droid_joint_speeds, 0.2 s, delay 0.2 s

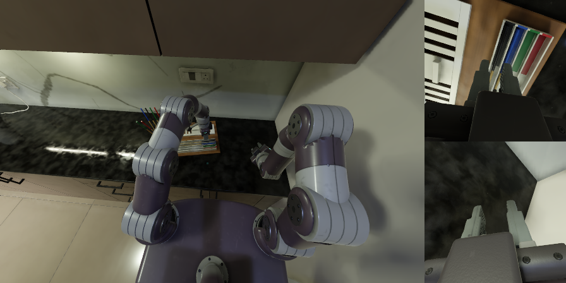R joints 0 6 47 128 0 -56 -55, 440 -192 324, 82 -1 -58, 47 -58 67, 34. L joints -10 48 16 74 2 35 -65, 561 96 241, 10 -4 -99, -95 -29 -9, 19. Torso joints 774. Base. Head 5 54. Camera 17 5 944, 58 5 -81, 9 -100 0

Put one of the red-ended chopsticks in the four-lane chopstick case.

[0.00, 0.01, 0.00, -0.01, 0.00, 0.01, 0.00, 0.64, 0.21, -0.73, 0.42, 0.78, -0.40, -1.21, 1.09, 0.64, 0.000, 0.000, 0.000, 0.00, 0.00, 0.00]
